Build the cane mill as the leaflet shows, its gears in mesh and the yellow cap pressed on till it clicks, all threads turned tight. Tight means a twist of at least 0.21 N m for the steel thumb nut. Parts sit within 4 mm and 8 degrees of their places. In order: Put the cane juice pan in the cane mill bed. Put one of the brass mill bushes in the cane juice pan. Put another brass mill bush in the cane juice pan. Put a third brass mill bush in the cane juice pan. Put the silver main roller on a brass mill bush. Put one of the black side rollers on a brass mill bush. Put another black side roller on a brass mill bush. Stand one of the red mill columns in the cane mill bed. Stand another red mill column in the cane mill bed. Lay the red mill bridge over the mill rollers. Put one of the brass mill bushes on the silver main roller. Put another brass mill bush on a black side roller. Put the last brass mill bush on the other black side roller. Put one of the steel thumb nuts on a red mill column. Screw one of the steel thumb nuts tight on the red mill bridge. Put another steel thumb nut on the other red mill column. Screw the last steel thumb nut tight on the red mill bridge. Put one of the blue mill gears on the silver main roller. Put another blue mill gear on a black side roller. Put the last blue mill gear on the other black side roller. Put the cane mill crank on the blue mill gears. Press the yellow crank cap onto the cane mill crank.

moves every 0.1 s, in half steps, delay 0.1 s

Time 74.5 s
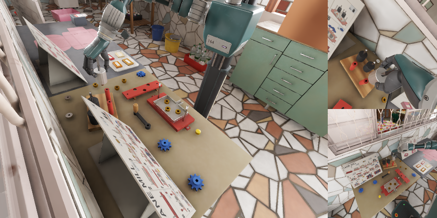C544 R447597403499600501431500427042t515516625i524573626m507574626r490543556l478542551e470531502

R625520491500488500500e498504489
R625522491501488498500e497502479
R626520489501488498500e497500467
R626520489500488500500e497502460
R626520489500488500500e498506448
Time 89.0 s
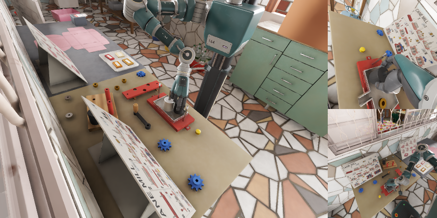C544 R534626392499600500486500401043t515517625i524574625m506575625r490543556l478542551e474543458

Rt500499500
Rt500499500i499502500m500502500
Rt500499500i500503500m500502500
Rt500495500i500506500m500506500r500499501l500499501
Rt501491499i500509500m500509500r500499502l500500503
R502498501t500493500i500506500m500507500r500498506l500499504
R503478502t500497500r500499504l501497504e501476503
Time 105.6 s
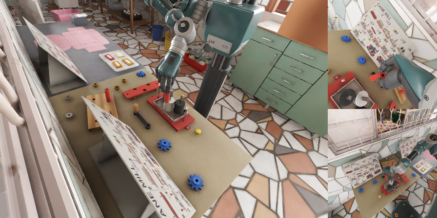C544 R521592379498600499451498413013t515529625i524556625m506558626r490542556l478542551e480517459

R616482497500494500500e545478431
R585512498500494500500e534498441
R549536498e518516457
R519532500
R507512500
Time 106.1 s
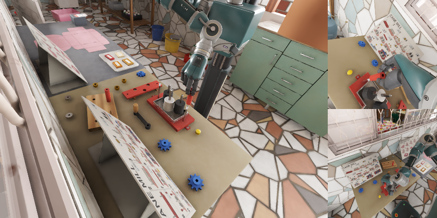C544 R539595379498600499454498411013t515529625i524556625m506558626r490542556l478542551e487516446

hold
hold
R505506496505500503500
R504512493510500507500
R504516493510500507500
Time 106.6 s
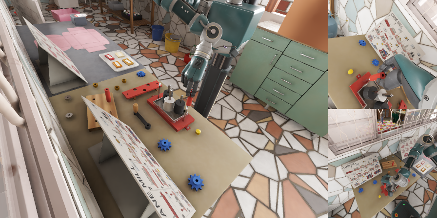C544 R539596378496600502454500411013t515529625i524556625m506558626r490542556l478542551e489516444

R504516498
R502514501
R502512501
hold
R504502500
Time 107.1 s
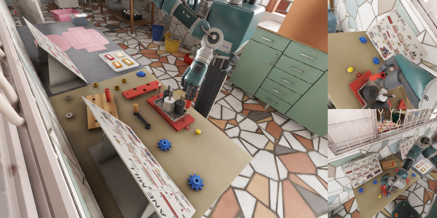C544 R539600378495600504454502411013t515529625i524556625m506558626r490542556l478542551e490518442

hold
hold
R503520499
R503544499e500526486
R503562499e500536481
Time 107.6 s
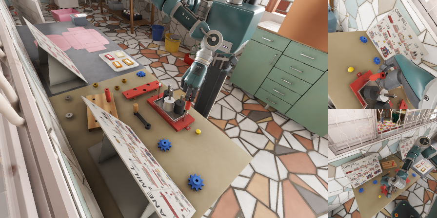C544 R539604378495600504454501411013t515529625i524556625m506558626r490542556l478542551e490521440

R502568501e500542481
R502570501e498558482
R503568499e489574488
R503554499e490568493
R502538501e490554501
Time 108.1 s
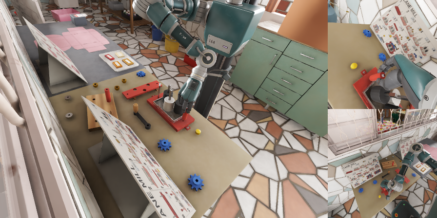C544 R540621378495600504454502411013t515529625i524556625m506558626r490542556l478542551e489536436

R502518501e493532503
hold
hold
R503502499t501515496i498494498m499491496r500501500
Rt500505499i499498500m500497499
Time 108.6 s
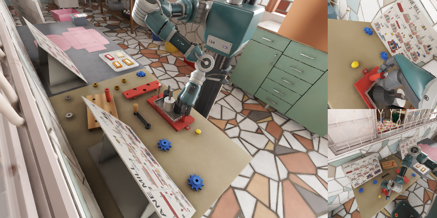C544 R539624378495600504454501411013t515529625i524556625m506558626r490542556l478542551e488540437

Rt500499500i500501500m500501500r500499500
Rt500499500i500501500m500501500r500499500
Rt500498500i500502500m500502500
R503498502t500498500i500502500m500502500
R503472502t500495499i500508499m500507499r500500501l500499501
R503438499t500491500i500513500m500512499r500498503
R503402499i500513500m500512499r500499506l501498505e497432519
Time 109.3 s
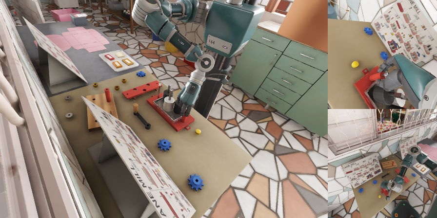C544 R539620378495600504454501411024t515524624i524562625m506564626r490541557l478542551e487536438

R503386502t500497500m500507500r500499504l500499503
R504414500t500501500r500500503l501499506
R504460500r500500502
Rr500500502l501499504
R501498498r500500502
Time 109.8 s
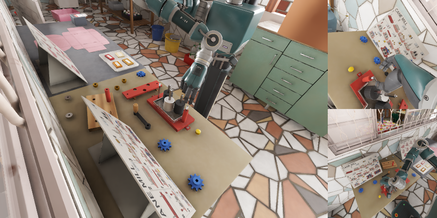C544 R540601378495600504454501411038t515520625i524573625m506574626r490540563l479540558e487525442

Rr500500502
Rr500500502
B500499500
B499492500
B497480500
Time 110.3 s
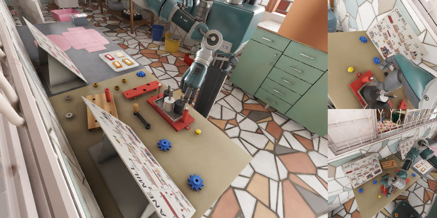C544 R539601378495600504454502411038t515520625i524573625m506574626r490540566l479539560e486525442

B495469500
B495466500
B496473500
B498487500
hold
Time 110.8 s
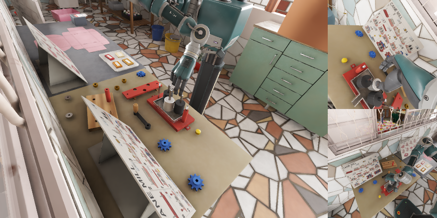C544 R529601390496600504454501411038t515520625i524573625m506574626r490540566l479539560e478525453

hold
hold
hold
hold
hold
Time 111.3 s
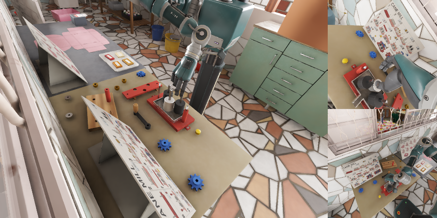C544 R531601389495600504454501411038t515520625i524573625m506574626r490540566l479539560e478525452

hold
hold
R486484503
R464470508500502500500
R426482514498504499500
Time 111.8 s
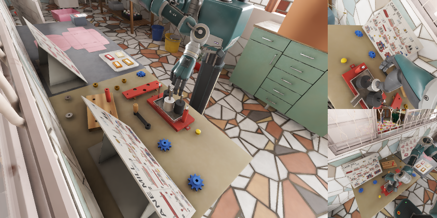C544 R527598389495600504454502411038t515520625i524573625m506574626r490540566l479539560e476524456

R397506519498506499500e448510583
R379520522498508499500e446518594
R378520519497508498500e454522594
R380520520497508498500e462524592
R380520520498508499500e471522586
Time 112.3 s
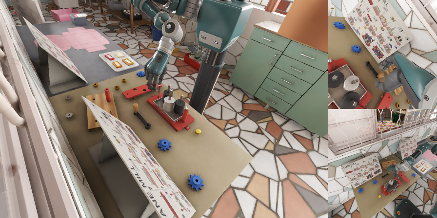C544 R497602394497600503448501414038t515520625i524573625m506574626r490540566l479539560e464528479

R380520520498506499500e478524579
R380520520498506499500e483522575
R379520522498508499500e487520568
R380518520498508499500e491518558
R382520521498508499500e494518546
